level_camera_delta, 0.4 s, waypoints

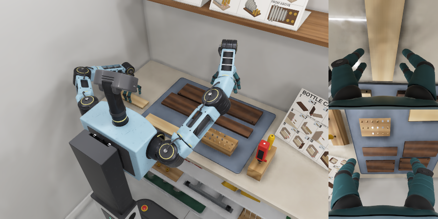R 236 948 1104, 0 100 0, -80 0 60, 112, tips 19 -66 131, 19 66 131, -19 66 131, -19 -66 131. L -306 1247 1394, -1 100 0, 59 1 81, 80, tips 19 48 131, 19 -48 131, -19 -49 131, -19 48 131. Base. Camera 1291, -6 71 71, 100 8 0

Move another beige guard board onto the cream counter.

R501500499500500500500 L500477500500501500499i500500500m500500500r500501500 B500500500
